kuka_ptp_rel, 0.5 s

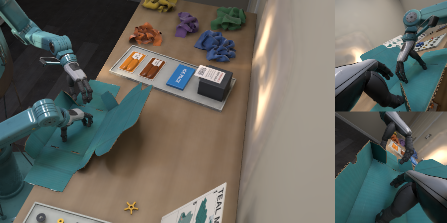R joints 30 10 -31 96 41 -80 -27, 452 -30 876, -4 2 -100, 44 90 0, 86, tips 15 -2 125, 21 97 126, 3 101 124. L joints 4 25 -22 123 33 -47 7, 430 83 930, 25 -42 -87, -81 41 -43, 59, tips 15 -10 124, 21 -84 125, 4 -84 125. Torso joints 356. Base. Camera 905 -796 1883, -11 69 -72, 97 23 7

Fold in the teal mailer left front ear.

R: GRIP(85.9)
R: SET_thumb({thumb_x 0.0, thumb_y -1.7, thumb_z -0.1})
R: SET_index({index_x 0.0, index_y 1.2, index_z 0.0})
L: PTP_REL {A1 -3.21, A2 7.84, A3 4.55, A4 1.62, A5 8.02, A6 3.45, A7 -0.82}
L: GRIP(61.3)
L: SET_thumb({thumb_x 0.2, thumb_y 2.3, thumb_z 0.7})
L: SET_middle({middle_x 0.0, middle_y -1.4, middle_z 0.0})
